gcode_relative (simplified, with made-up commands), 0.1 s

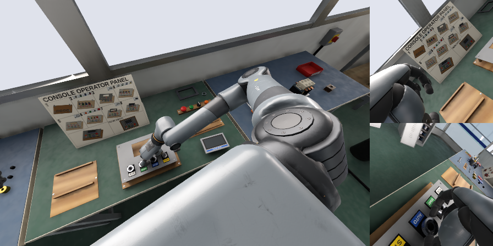R 369 -17 58, 1 1 -100, 1 100 1, 19, tips 17 22 108, 26 71 109, 6 44 70, -13 41 62. L 420 393 291, 0 0 -100, -91 42 0, 19, tips 18 -21 108, 26 -70 109, 6 -44 75, -13 -40 67. Base. Head -33 57. Camera 109 -37 715, 45 -29 -84, -54 -84 0

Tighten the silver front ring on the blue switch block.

T1 G91 G1 X0.1 Y0.3 Z-0.4 A0.0 B0.1 C7.0 S19.1
T1 M100 (middle) 0.0 0.0 1.3
T1 M100 (ring) 0.1 0.0 1.3
T2 G91 G1 X0.0 Y0.0 Z0.0 A0.0 B0.0 C0.0 S19.5
